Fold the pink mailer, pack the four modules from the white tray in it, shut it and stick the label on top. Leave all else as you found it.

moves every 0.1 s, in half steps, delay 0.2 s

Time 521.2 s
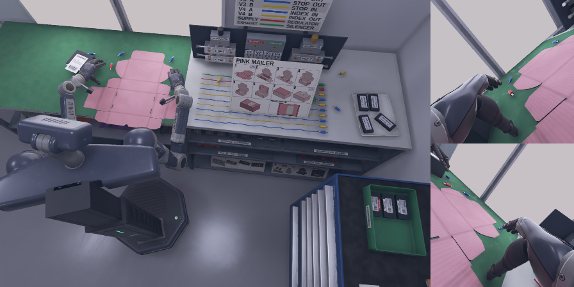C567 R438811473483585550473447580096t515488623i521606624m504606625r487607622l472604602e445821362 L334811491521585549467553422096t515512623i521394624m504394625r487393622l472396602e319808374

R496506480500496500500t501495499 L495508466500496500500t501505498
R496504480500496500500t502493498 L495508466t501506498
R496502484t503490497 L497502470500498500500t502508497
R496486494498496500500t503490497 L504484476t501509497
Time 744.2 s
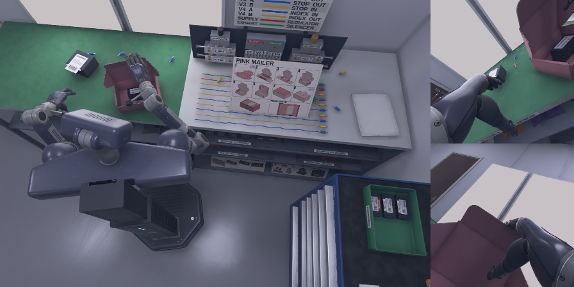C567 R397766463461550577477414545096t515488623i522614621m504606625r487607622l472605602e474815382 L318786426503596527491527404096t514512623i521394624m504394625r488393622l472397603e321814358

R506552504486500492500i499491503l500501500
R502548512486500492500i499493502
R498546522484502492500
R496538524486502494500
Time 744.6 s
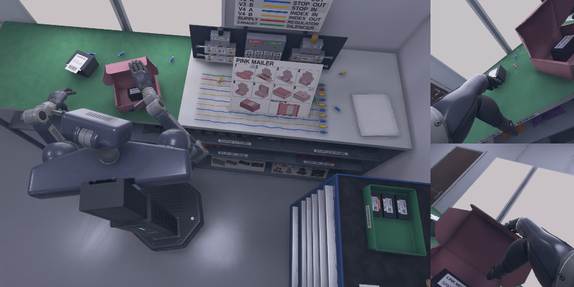C567 R398777461463557573474418551096t515488623i522606624m504607625r487607622l472604603e473818374 L318787427503596526491526404096t514512623i521394624m504394625r488393622l472397603e321814359

Ri499494502m500495501r500499500
R502506496496500498500i499496501m500493501
R506486480502500502500i499498500m500493501
R509478464504500504500i499500500m500494501
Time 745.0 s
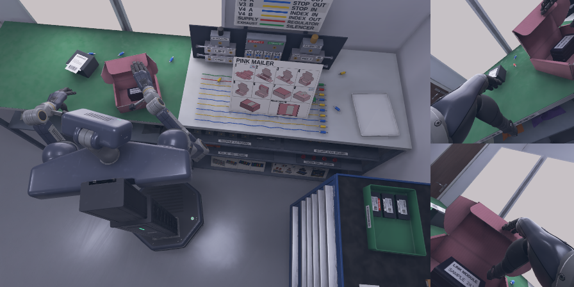C567 R397783465465563570472422556096t515488623i521601626m504611624r488607622l472603603e474817376 L318787427503596526491527404096t514512623i521394624m504394625r488393622l472397603e321814359

R513476452i500503499m500498501e501510474
R517476446i500505498m500501500e501508474
R517476444500500498500i501504499m500502500e495510472
R513482454i501505499m500502500e494508476
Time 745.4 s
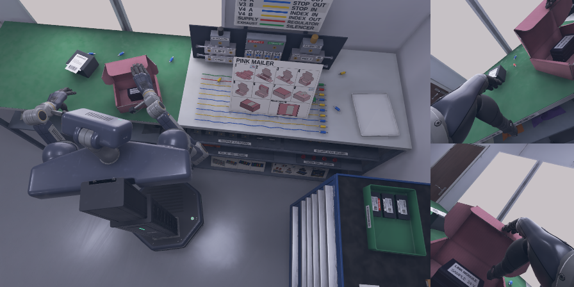C567 R399779458464560571473420554096t515488623i520600626m504604625r488607622l472603603e473819371 L318787426503596526491527404096t514512623i521394624m504394625r488393622l472397603e321814359

Re498504490
hold
hold
hold
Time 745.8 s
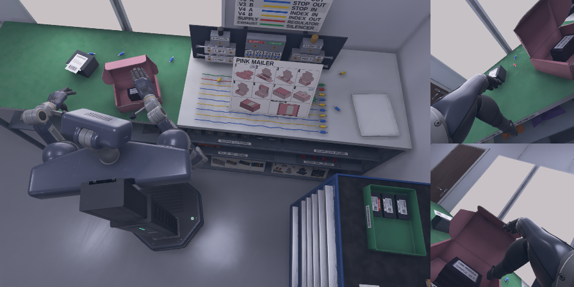C567 R401776449465561571473420554096t515488623i521603625m504606626r488607622l472603603e472821366 L318787426503596526491527404096t514512623i521394624m504394625r488393622l472397603e321814359

hold
R502498496
hold
hold
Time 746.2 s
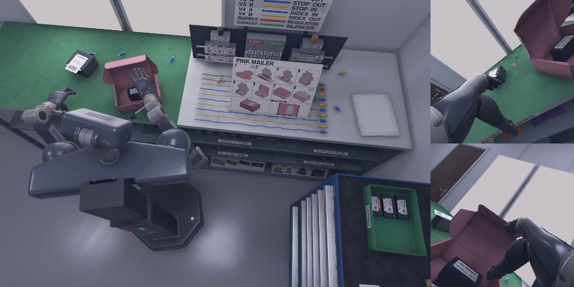C567 R401776450465561571473421554096t515488623i521603625m504606626r488607622l472603603e472821366 L318787427503596526491527404096t514512623i521394624m504394625r488393622l472397603e321814359

R518510500480500490500t500502501i500501500m500498500r500498500l500499500
R534520499458498479500t500504502i500498501m500496500r500496500l500498501
R540522499449496473500t500508503i500498501m500499500r500496500
R540522497447496471500t500515502i500495501m500499500r500495500l499499500
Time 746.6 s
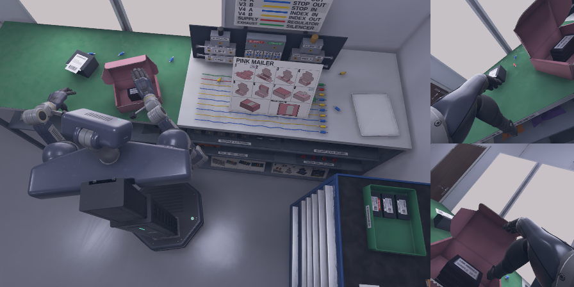C567 R403777449466566567471425559096t515488623i521604625m504606626r488606622l472603603e474820370 L318787426503596526491527404096t514512623i521394624m504394625r488393622l472397603e321814359

R540522497447498471500t500503501i500498500e530426597
R542520499451496473500t500510502i500495501m500495500r500496500l499499500
R556508509462490479500t500496499i500499500m500498500
R572494517474484485500t500499499i500497500m500496500r500496500l499500500
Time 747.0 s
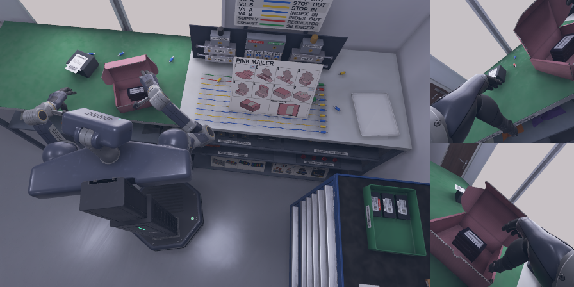C567 R412783448481591536457460581086t515500626i521599626m504604626r488600622l473597606e482805393 L318787427503596526491527404096t514512623i521394624m504394625r488393622l472397603e321814359

R586482524484480490500m500496500
R591476530490478492500t500500499i500498499r500496500l500501500 L504496504498502500500t501496501i500505501m500504500r500504500l500502501
R589474534490478492500t500502499i500498499m500496499 L519486536494512502500t501495501i500507502m500502500r500505500
R577476541490478492500t500503500i500497500m500496500r500496500l500499500 L531474569488522504500t501484504i500511503m500505501r500508500l500504502
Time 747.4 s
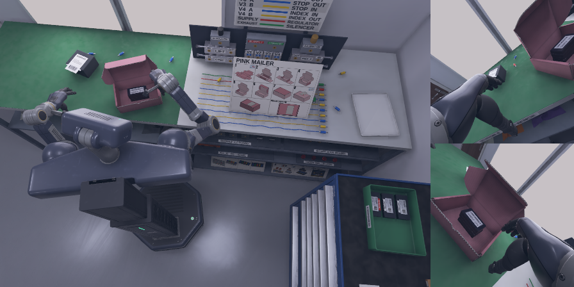C567 R427783451491599514445484582085t515498625i521596626m504599626r488596622l473594607e489796399 L318787426503596526491527404096t514512623i521394624m504394625r488393622l472397603e321814358

R539478559494478494500t500504500i500496500m500495500 L538470587484524506500t500494500i500505500m500505500r500505500l500503501
R500480578496478494500t500506500i500496500m500498500r500496500l500496501 L540468589484526506500t500496500m500509500r500505500l499504502
R474482589496476494500t501519500i500490500m500496500r500497500l500498501e477430558 L540468587484526506500t500498499i500500499m500504500r500505500l499503501
R466480593496478494500t500503500i500495500m500495500r500495500l500496502 L540468585484526506500t500495499i500505500m500507500r500509500l499505502
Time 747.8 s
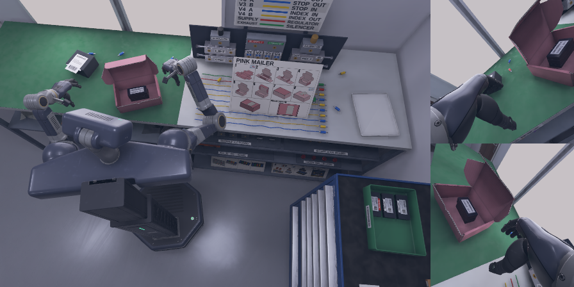C567 R442778461494600506431492572078t515501625i521593626m504594625r488592622l473593607e495788402 L323782439503598518478518404084t515501626i521404627m504399626r488401622l473403606e315804371

R466482593496478492500t500501500m500495500 L540468585486526504500t500495498i500505500r500505500l500504501
R464484589498478494500t500496500i500499500m500495500r500497500l500496501 L542470581486526504500t500493499i500508500m500508500r500505500l500505501
R453488565498484496500t500508499i500496500m500499500r500498500l500498500 L551478567490520504500t500497500i500503500r500505500
R441494537500490496500t501518498i500491500m500498500 L563488551494512502500t500496500i500504500m500505500
